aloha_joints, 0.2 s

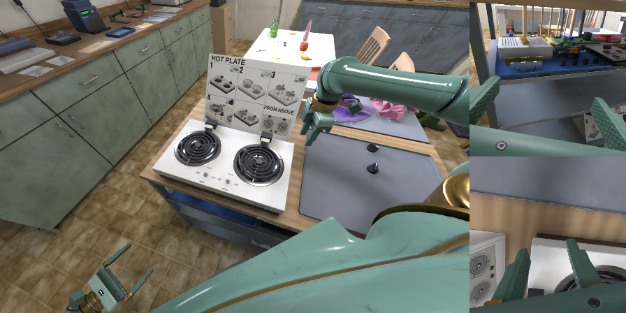R joints 81 82 -79 114 118 -103 -4, 400 -414 937, -1 2 -100, -93 37 1, 45. L joints -9 26 0 67 151 -85 68, 322 258 685, 49 -86 -13, -87 -47 -17, 110. Torso joints 307. Base. Head -24 53. Camera 146 -30 1334, 55 -24 -80, -40 -92 0
[-0.159, 0.449, -0.001, 1.169, 2.631, -1.486, 1.182, 1.00, 1.417, 1.429, -1.377, 1.997, 2.067, -1.799, -0.064, 0.40, 0.307, 0.000, 0.000, 0.000, -0.413, 0.922]

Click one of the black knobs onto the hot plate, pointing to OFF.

[-0.159, 0.449, -0.001, 1.170, 2.630, -1.485, 1.182, 1.00, 1.389, 1.505, -1.367, 1.896, 2.069, -1.754, -0.103, 0.40, 0.307, 0.000, 0.000, 0.000, -0.412, 0.922]
